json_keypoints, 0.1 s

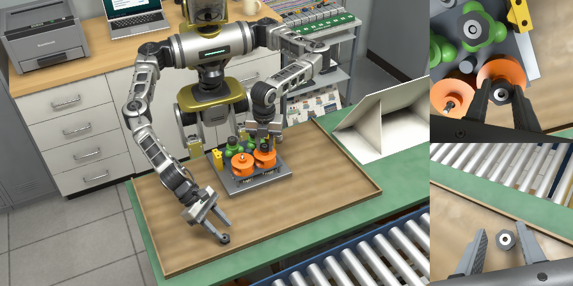R 712 -160 67, 49 49 -72, 70 -72 0, 41. L 494 49 134, 0 0 -100, 47 88 0, 29. Base. Camera 1457 -288 1065, -74 14 -66, 26 96 -9
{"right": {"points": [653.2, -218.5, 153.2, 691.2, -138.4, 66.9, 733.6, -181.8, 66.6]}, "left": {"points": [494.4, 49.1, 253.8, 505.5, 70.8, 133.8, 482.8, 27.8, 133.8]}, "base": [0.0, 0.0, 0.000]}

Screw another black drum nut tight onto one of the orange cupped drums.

{"right": {"points": [653.1, -218.3, 153.2, 691.2, -138.3, 66.8, 733.6, -181.7, 66.5]}, "left": {"points": [494.3, 49.0, 253.8, 507.3, 62.7, 133.8, 481.0, 35.7, 133.8]}}
